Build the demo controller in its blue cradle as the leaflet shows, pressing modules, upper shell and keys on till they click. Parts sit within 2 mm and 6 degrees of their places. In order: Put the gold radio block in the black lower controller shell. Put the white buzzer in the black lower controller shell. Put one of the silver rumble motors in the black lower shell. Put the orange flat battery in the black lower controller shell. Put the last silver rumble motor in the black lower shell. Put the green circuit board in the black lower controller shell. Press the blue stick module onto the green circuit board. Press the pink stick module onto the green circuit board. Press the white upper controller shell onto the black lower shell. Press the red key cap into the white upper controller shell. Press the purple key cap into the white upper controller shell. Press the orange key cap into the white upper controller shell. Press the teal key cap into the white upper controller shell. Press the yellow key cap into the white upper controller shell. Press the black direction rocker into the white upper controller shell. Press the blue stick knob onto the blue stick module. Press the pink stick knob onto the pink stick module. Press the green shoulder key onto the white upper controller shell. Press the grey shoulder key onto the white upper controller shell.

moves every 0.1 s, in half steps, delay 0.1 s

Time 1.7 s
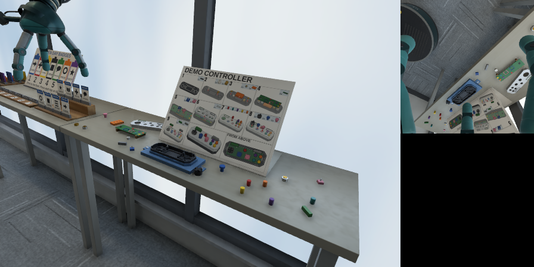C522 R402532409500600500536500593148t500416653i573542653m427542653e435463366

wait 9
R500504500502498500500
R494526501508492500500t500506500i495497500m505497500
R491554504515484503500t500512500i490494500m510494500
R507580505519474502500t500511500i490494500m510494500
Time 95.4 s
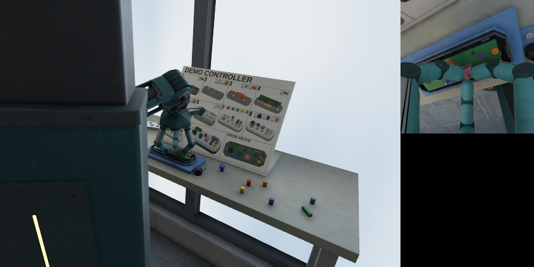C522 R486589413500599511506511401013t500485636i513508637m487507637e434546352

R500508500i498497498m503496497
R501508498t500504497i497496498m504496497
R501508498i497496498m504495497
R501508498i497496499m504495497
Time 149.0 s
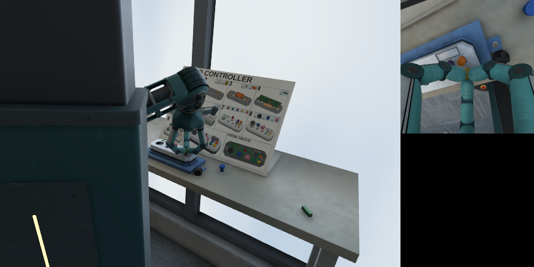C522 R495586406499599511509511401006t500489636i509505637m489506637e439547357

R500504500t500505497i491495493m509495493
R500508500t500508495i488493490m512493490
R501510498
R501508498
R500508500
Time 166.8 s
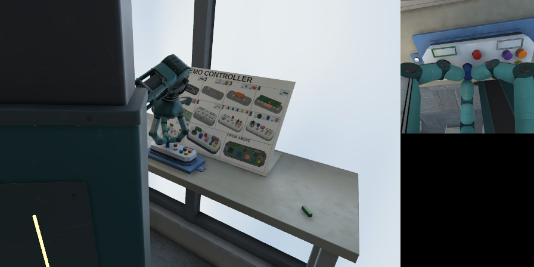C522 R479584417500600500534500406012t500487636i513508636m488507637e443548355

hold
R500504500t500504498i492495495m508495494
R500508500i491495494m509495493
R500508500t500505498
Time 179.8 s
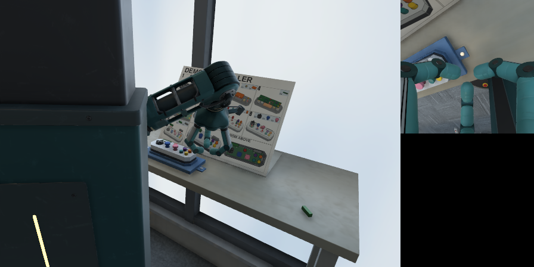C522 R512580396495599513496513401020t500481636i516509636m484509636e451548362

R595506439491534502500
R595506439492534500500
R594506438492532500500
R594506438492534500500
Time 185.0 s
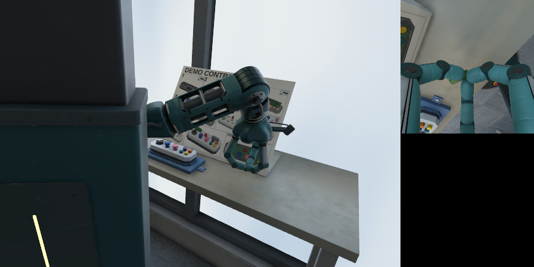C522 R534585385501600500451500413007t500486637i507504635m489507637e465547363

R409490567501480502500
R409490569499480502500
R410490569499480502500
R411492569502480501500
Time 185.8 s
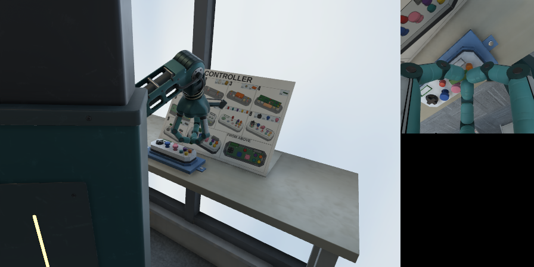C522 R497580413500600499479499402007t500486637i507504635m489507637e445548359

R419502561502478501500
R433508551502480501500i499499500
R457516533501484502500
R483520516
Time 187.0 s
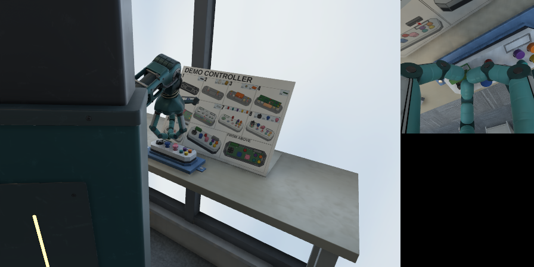C522 R480584426500600500497500400007t500486637i507504635m489507637e445548356

R500512500
R500510500
R500508500
R500506500
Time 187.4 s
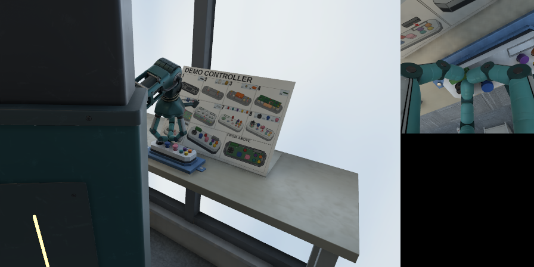C522 R480587426500600500498500400007t500486637i507504635m489507637e445548355

R500506500
hold
R500504500t500504497i499499499m505497496
Ri498499499
Rt500505497m506496496
Rt500504498m505497497
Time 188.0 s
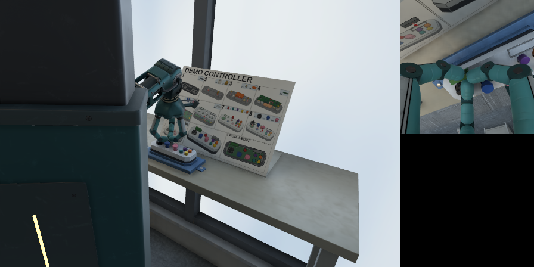C522 R480587426500600500498500400007t500486637i507504635m488507636e445548355

R500500500t500501499i499500500m502499499
R500498500t500499500i501500500m499500500
R500496500t500498500i501501500m499501500
R499490502t500498500i502501500m498501500
R499480502t500495500i507504501m495503500
R493470502500496500500t500496500i507504501m496502500
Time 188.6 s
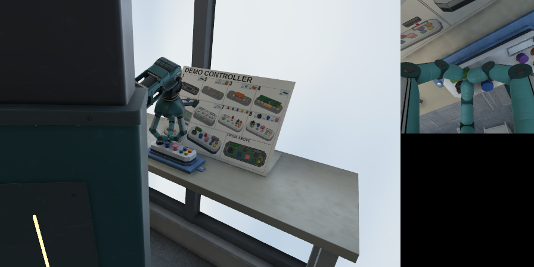C522 R480586426500600500498500400010t500484637i509505635m487507637e445548355

R462472509500486500500i506504501
R427482520500476500500
R405496526500470500500i502501501
R398506528500470500500
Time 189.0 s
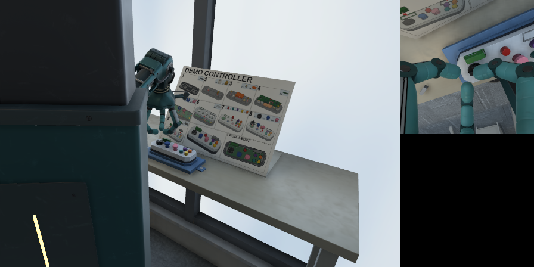C522 R470581429500600500510500400021t500481637i516509636m484509637e446548355

R396512527499470502500
R398516528499470502500
R405524526499472502500
R418534524501476502500
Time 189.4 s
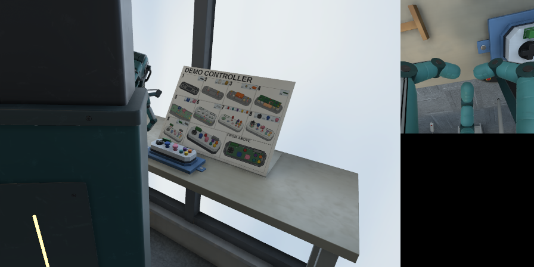C522 R449584434501600500531499405021t500481637i516509636m484509637e448548355

R447540516501482502500
R477536508501490502500
R493522502
R498510499
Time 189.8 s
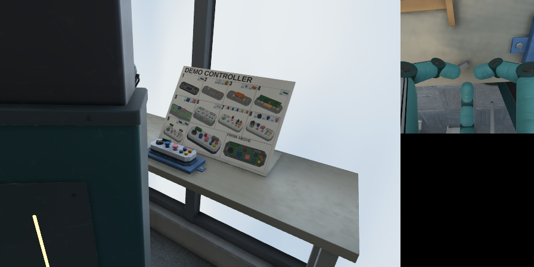C522 R440591437500600500541500409021t500481637i516509636m484509637e449548357

hold
hold
R501514502500498500500
R501528502500496500500
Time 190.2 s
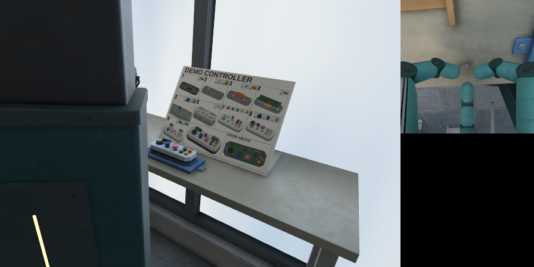C522 R440592437500600500542500409021t500481637i516509636m484509637e449548356

R502530501
R500522500
hold
hold
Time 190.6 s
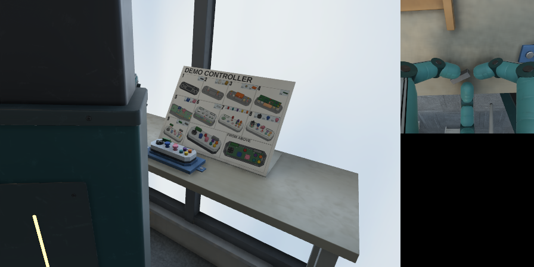C522 R440597437500600500543500410021t500481637i516509636m484509637e449548356

R500500500
hold
Rt500503500i498499500m503499500
Rt500506500i496498500m504497500
Ri496498500
Rt500505500i496498500m505497500
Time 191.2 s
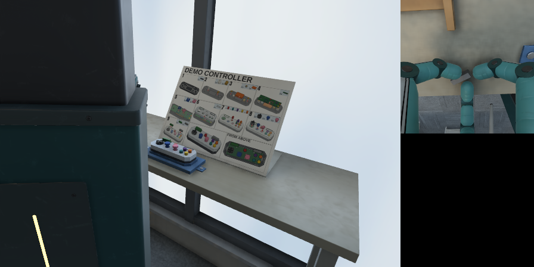C522 R440597437500600500543500410017t500484637i515508636m486508637e449548355

Rt500504500i496498500m505497500
Rt500500499i496498500m501500500
Rt500500499i496497500
Ri496497500
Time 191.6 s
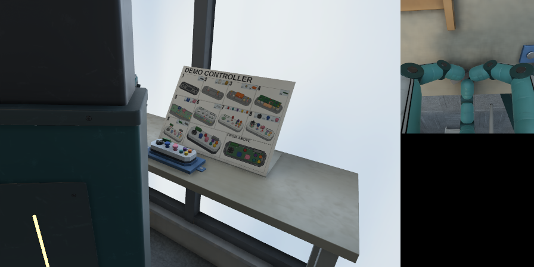C522 R440597437500600500543500410009t500487638i510506637m488507638e449548355

Ri495497500
Rt500502498i499499498m504498497
Rt500503497i499499497m505497496
Rt500503498i500500498
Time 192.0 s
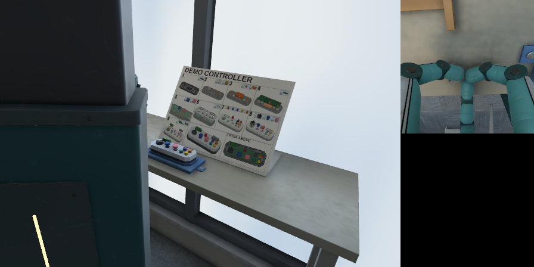C522 R440597437500600500543500410006t500487637i506503637m488507637e449548355

Ri499499499m505497498
Rt500504498m505497497
hold
R500498500t500504498
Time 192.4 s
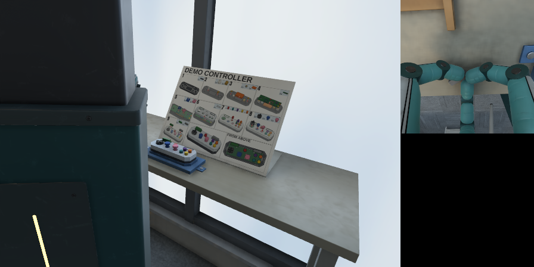C522 R440597437500600500543500410006t500486637i506503635m489507637e449548355

R502484499
R512470495500504500500
R538458486500510500500
R566454474500518500500
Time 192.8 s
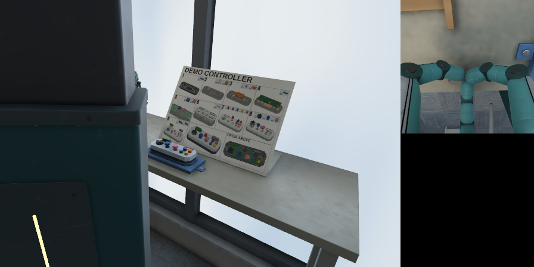C522 R441593436500600500541500409006t500487637i506503635m489507637e449548355

R587458466500522500500i498499499m506496496
R597466462498522499500t500505497
R599474461498520499500i497498498m507496495
R599478461499520498500
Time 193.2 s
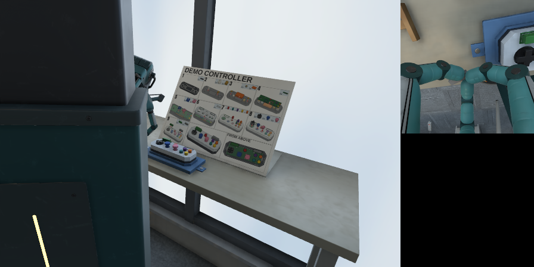C522 R457586430499600501529501404006t500487637i506503635m489507637e447548352

R601482461499522498500
R602484459499522498500
R604490458498522499500
R602494459498522499500
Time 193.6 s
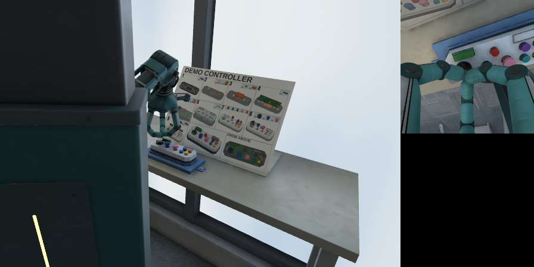C522 R477581422500600501514501401005t500487637i505503635m489507637e444548355

R592500465499522498500
R576506470499518498500
R550512479498512499500
R526516491498506499500
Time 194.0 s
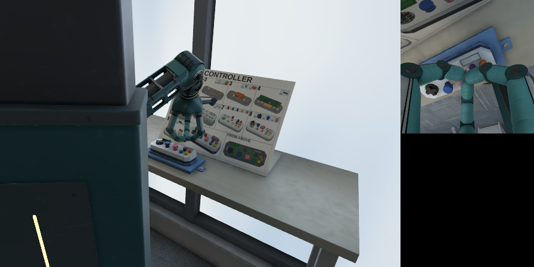C522 R497581414499600501498501400005t500487637i505503635m489507637e448548361

R507512498
R502506499499502498500
hold
hold
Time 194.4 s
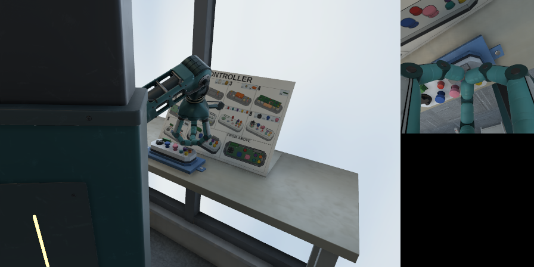C522 R499583413500600500496500400005t500487637i505503635m489507637e447548361

R500506500
R500514500500498500500i498499499m507495495
R500516500
R500512500
